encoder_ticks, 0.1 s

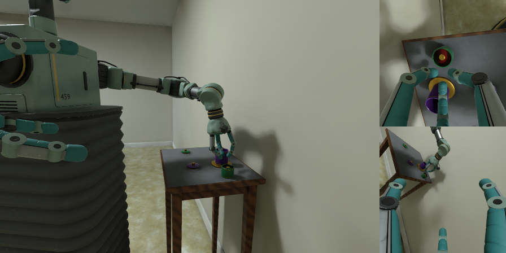R joints 57 114 -85 133 8 40 108, 323 -315 294, 60 79 -15, 75 -49 43, 142, tips 0 -82 147, 71 41 147, -71 41 147. L joints 82 32 -92 90 -134 91 -105, 588 160 81, 22 -2 -98, -73 -67 -15, 22, tips 0 19 146, 17 -9 146, -17 -10 146. Torso joints 368. Camera 522 -544 314, -10 98 -17, 99 10 1
2701,3349,1085,3567,2135,2502,3275,142,0,-82,147,71,41,147,-71,41,147,2982,2413,1001,3073,519,3082,855,22,0,19,146,17,-9,146,-17,-10,146,368

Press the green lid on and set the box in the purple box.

2701,3348,1085,3565,2135,2503,3275,142,0,-82,147,71,41,147,-71,41,147,2982,2549,982,3295,390,3063,973,23,0,20,146,17,-10,147,-17,-10,146,368
